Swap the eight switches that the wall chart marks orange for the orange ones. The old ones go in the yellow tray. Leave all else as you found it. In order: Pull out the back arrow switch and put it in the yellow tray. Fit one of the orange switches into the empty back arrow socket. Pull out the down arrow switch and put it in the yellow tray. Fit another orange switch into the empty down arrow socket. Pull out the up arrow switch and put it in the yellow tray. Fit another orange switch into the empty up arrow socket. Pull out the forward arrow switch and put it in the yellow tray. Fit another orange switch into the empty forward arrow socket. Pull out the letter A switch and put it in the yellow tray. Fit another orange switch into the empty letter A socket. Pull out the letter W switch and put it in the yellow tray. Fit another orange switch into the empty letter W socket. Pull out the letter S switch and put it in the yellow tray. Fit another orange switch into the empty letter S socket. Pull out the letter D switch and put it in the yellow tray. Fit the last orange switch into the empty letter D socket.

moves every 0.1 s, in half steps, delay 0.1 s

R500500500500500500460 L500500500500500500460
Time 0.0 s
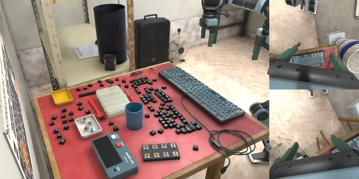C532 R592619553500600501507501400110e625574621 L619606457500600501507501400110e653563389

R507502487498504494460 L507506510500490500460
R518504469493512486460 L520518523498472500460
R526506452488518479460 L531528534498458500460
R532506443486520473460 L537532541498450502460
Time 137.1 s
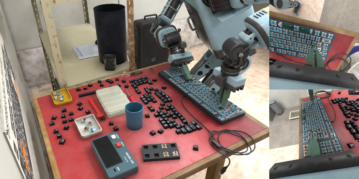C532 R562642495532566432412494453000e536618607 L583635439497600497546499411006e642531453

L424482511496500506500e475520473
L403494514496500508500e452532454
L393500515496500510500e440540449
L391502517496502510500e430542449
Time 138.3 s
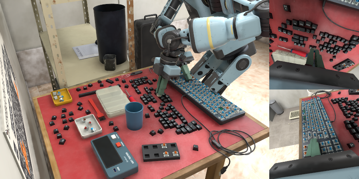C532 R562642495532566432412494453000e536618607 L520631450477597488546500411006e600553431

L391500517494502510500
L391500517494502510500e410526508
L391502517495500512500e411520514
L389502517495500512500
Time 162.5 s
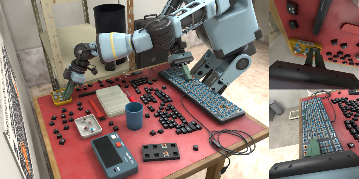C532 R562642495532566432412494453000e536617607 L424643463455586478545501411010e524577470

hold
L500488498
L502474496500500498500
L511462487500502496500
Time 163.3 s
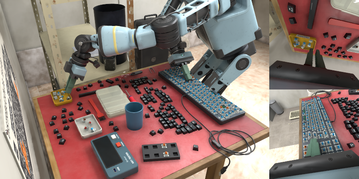C532 R562642495532566432412494453000e536617607 L429634460457588479543499410010e529571461

L576460441503508488500
L577464441503508486500
L579470441503508486500
L579474439503508488500
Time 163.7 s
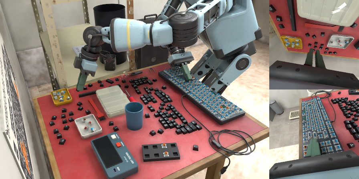C532 R562642495532566432412494453000e536617607 L447622447465592483537497407010e542565447

L581476436503508488500
L581478438503508486500
L581480438503508486500
L581482438503508486500
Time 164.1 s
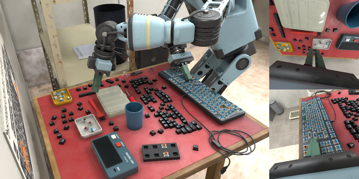C532 R562642495532566432412494453000e536617607 L465616434473595487531496405010e557561438

L583482436503508488500
L581484436503508488500
L581488436503508488500
L581498436503508486500
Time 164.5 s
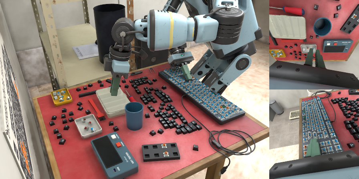C532 R562642495532566432412494453000e536617607 L483611421480598490524495403010e570558433

L583508436505508486500
L579526439505510488500
L576544443505510488500
L568562449505508488500
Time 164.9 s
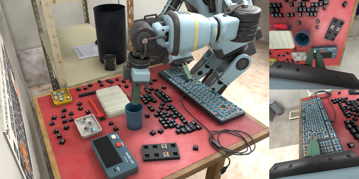C532 R562642495532566432412494453000e536617607 L501612407489599495517497401010e581556431

L560572451503508488500
L554576456504508490500
L550572462504508490500
L541554468
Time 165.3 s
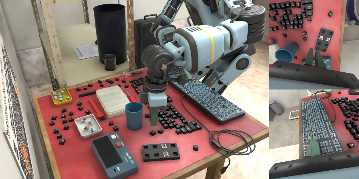C532 R562642495532566432412494453000e536617607 L515627397497600499510499401010e585557431

L527534477502502498500
L513516487
hold
L498502498
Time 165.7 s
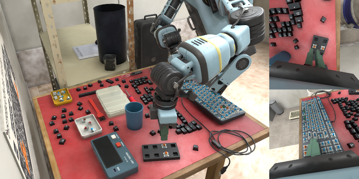C532 R562642495532566432412494453000e536617607 L522635393500600500508500400010e585558431

hold
hold
L502516498
L504528498
L504534498
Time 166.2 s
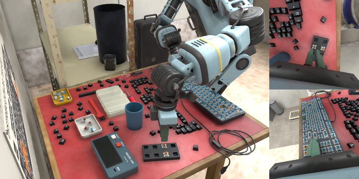C532 R562642495532566432412494453000e536617607 L522636393500600500508500400010e585559431

L502534498
L500528498
L500518498
L500510498
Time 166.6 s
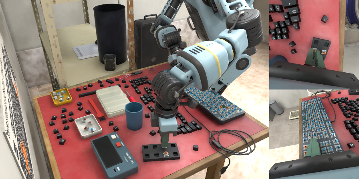C532 R562642495532566432412494453000e536617607 L523642393500600500508500400010e584561431

L500506498
hold
L498504498500500500490
hold
hold
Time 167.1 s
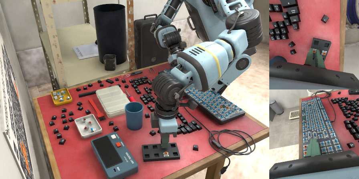C532 R562642495532566432412494453000e536617607 L523643393500600500508500400010e583561431

hold
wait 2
L500498498
L500490498
L498478498
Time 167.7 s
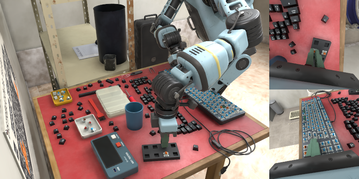C532 R562642495532566432412494453000e536617607 L523642393500600500508500400006e584561431

L502470500
L517466511500496500500
L535466524502490502500
L558474544502488504500
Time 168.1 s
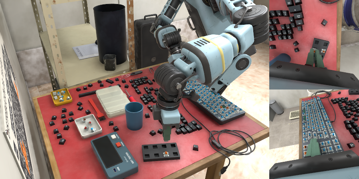C532 R562642495532566432412494453000e536617607 L525635395500600499510499401006e588558431

L575484557502486506500
L581490563502484506500
L583494564504484506500e589450522
L583498564504484506500
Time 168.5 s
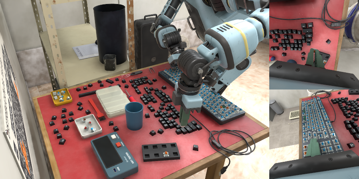C532 R562642495532566432412494453000e536617607 L541631407495600499521500402006e607546433

L583502564504484506500
L583504564504486504500
L581502565502486504500e572456543
L581502563502484506500e570462547
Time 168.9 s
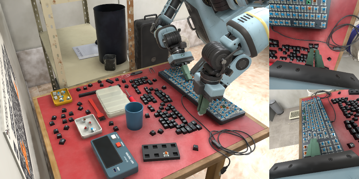C532 R562642495532566432412494453000e536617607 L557631420492600500530503405006e624535440

L581504563504484506500e566462551
L581504563504486506500e560464555
L577508561502486504500e554468556
L564516551502490504500e540480542
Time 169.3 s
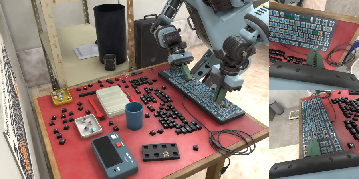C532 R562642495532566432412494453000e536617607 L578631436487599500542505409006e639527451

L546524536502494502500e525492525
L523528517
L506530504
L500522496
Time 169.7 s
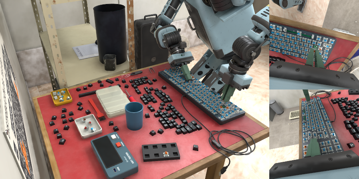C532 R562642495532566432412494453000e536617607 L586636443485599500546507411006e645525457

L498512496
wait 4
L500502498
hold
hold
L500506498
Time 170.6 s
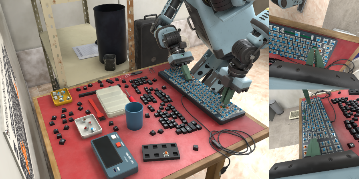C532 R562642495532566432412494453000e536617607 L586638442486599500545506411006e643526455

L502510496502500500500
L500510496
L500508498
L502506498
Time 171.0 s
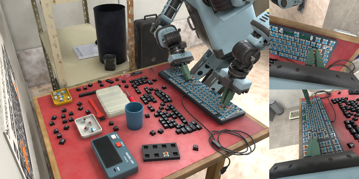C532 R562642495532566432412494453000e536617607 L587640442486599501546507411006e643527454

L504504496
L504502496
L504502496500500496500
L502504498498500490500
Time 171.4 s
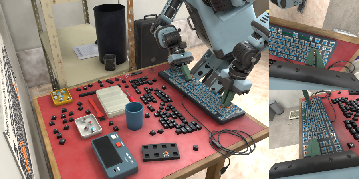C532 R562642495532566432412494453000e536617607 L587640442485599501545507411006e643527454

L500504498495500486500
R496548506 L500506498497498486500
L500506498497498488500
L500504498500500492500
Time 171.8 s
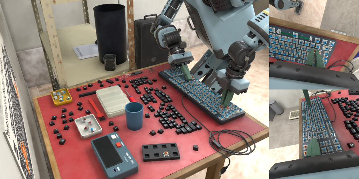C532 R562642495532566432412494453000e536617607 L587640442493600498546502411006e640528452

L500502498500500496500
hold
hold
L500506498
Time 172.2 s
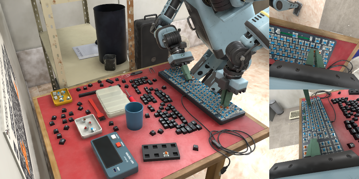C532 R562642495532566432412494453000e536617607 L587641442497600497547499411006e639528451

L500510498
L500514498
L500514498
L502516498
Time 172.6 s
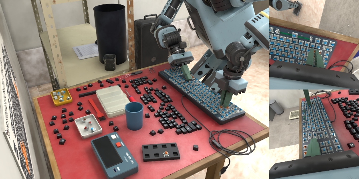C532 R562642495532566432412494453000e536617607 L587641442497600497547499412006e639529450

L502514498
L502508498502500498500e502508498
L502500498
L502498498
hold
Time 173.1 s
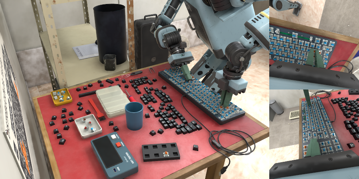C532 R562642495532566432412494453000e536617607 L587641442497600497547499411006e639529450

hold
L500502498500500500500
hold
hold
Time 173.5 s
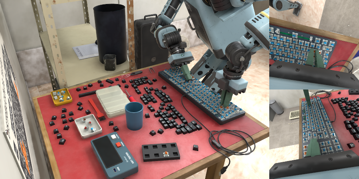C532 R562642495532566432412494453000e536617607 L587641442497600497547499412006e639529450

hold
L500502498502500500510
L500502498500500500504
L500498498
L500492498500500498500
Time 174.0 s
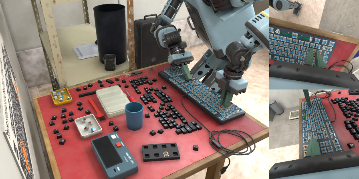C532 R562642495532566432412494453000e536617607 L587641442497600497547499412010e639529451

L498488500
L492490508500502500500
L489494515
L487502517
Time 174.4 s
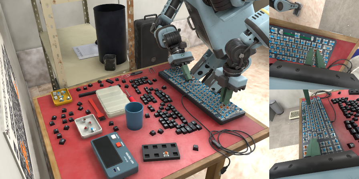C532 R562642495532566432412494453000e536617607 L586639444497600497546499411010e640527451

L489506515
hold
hold
hold
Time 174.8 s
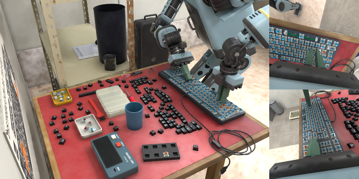C532 R562642495532566432412494453000e536617607 L585639446497600497546499411010e639528451

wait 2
L498506498
L498510498500498500500
L498512498
L498510498
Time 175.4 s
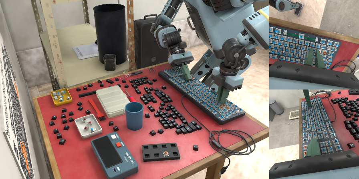C532 R562642495532566432412494453000e536617607 L585640446497600497547499412010e639529450

L498508498
L500506498
L500504498
hold
L500502498500500498490
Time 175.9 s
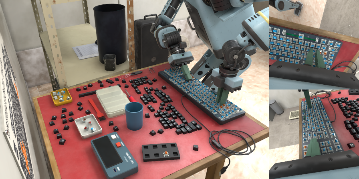C532 R562642495532566432412494453000e536617607 L584641446497600497547499412010e638530449

hold
hold
hold
hold
L500500498
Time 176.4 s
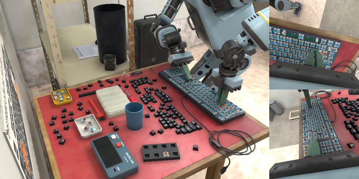C532 R562642495532566432412494453000e536617607 L584641446497600496547498412006e638530449

L500496498
L500494498
L500490498
L500482498e513492511
L500484498
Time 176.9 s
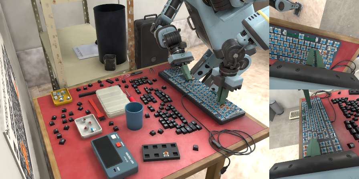C532 R562642495532566432412494453000e536617607 L585640446498600497547498412006e638529450

L498494498
L498500500502500500500
hold
L500502498
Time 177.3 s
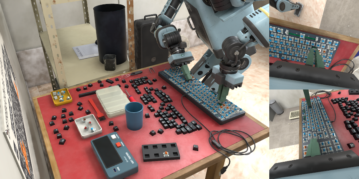C532 R562642495532566432412494453000e536617607 L584638446497600497547499412006e640528451

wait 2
L498490496
L494476498
L478468501498500502500
L454470504498500506500
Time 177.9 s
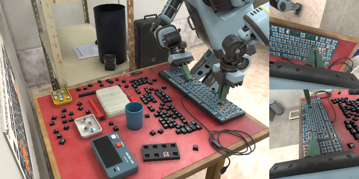C532 R562642495532566432412494453000e536617607 L584635446497600497547499412006e640526452

L424482507496500508500e481526475
L402494510496500508500e460546456
L390500511494502510500e442552446
L388500511494502510500e432552447
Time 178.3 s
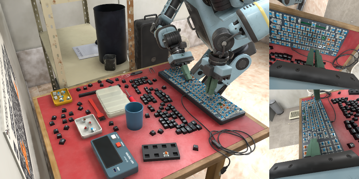C532 R562642495532566432412494453000e536617607 L569631448492600495547499412006e636531447

L388500511494500510500e424554451
L390502511494500510500
L390502513495500512500
L390502513495500512500
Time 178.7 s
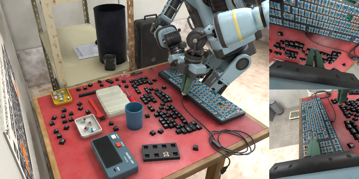C532 R562642495532566432412494453000e536617607 L545630451484598490546499411006e619542436

L390502511495502512500
L388502511494502510500
L388502511494500510500
L388502513495500512500
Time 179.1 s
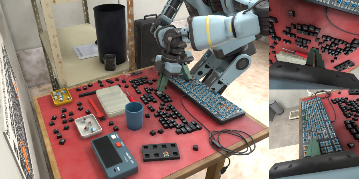C532 R562642495532566432412494453000e536617607 L521630455476596487546499411006e599552431

L390502513495502512500
L390500511495502512500e412530510
L390502511494500510500e413522514
L388500511494500510500
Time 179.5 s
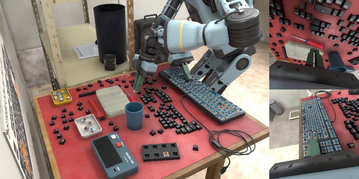C532 R562642495532566432412494453000e536617607 L496630458468593483546499411006e580560432

L388502513494500510500
L388502513495500512500
L390502513495502512500
L390502511495502512500
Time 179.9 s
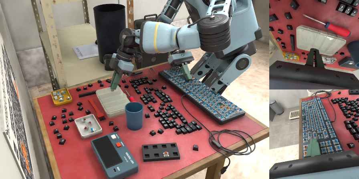C532 R562642495532566432412494453000e536617607 L472630461461590479546499411006e560566438

L388504511495500512500e424514545
L388506513495500512500
L388508511495500512500
L390514511494500510500
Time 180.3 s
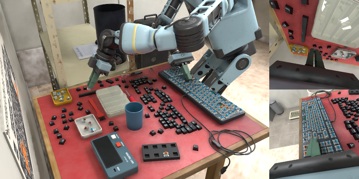C532 R562642495532566432412494453000e536617607 L451631464455586476546500411006e543570448

L394516511494502510500
L400518510495502512500e435512577
L422516507496500510500
L446510502498500506500
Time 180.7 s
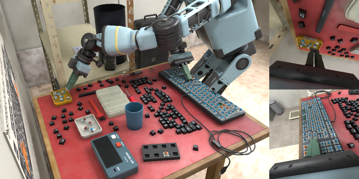C532 R562642495532566432412494453000e536617607 L425634467447581473545500411006e527574464

L474508499
hold
hold
hold
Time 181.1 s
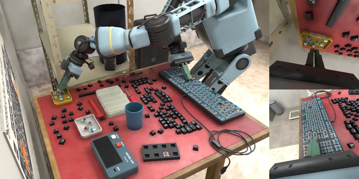C532 R562642495532566432412494453000e536617607 L418635468445579472545500411006e522575471

L500502496500500500500
hold
hold
L498504498
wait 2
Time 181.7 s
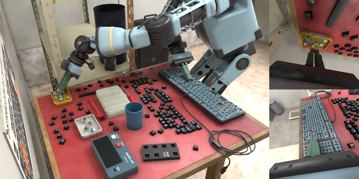C532 R562642495532566432412494453000e536617607 L418635468445579472545500411006e523575471

L506508500504500492500
L514516501507500486500
L514526501507500488500
L512532497506500492500
